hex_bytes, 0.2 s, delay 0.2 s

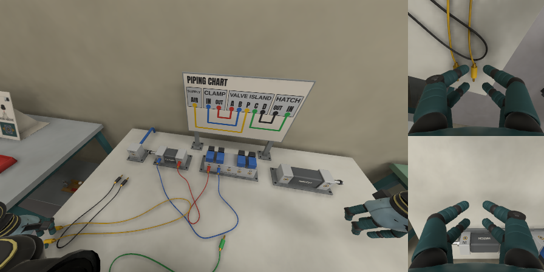R 465 470 113, 0 100 0, -98 0 19, 22, tips 19 -19 131, 19 19 131, -19 19 131, -19 -19 131. L -556 577 98, -7 100 -2, 16 -1 -99, 23, tips 19 20 131, 19 -20 131, -19 -20 131, -19 20 131. Base. Head 11 43. Camera 629, 0 68 73, 100 0 0

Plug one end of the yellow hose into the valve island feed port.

800800800800800800CC18008008008008008008008008008008008007E07F789F7E6701777CB7800800800800800800800800800800800800800800800800800
